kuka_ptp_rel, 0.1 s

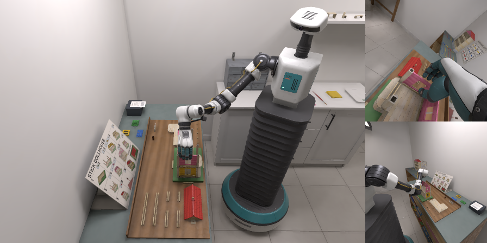R joints 34 27 81 52 -80 -34, 589 -343 207, 11 8 -99, 82 55 13, 29, tips 15 25 124, 21 69 125, 4 70 125, -12 72 122, -28 73 110. Torso joints 457. Base. Camera 1325 56 1119, -67 -39 -63, -51 86 0

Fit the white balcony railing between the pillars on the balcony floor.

GRIP(31.2)
SET_thumb({thumb_x 0.0, thumb_y -1.0, thumb_z -0.1})
SET_index({index_x 0.5, index_y 0.9, index_z -0.2})
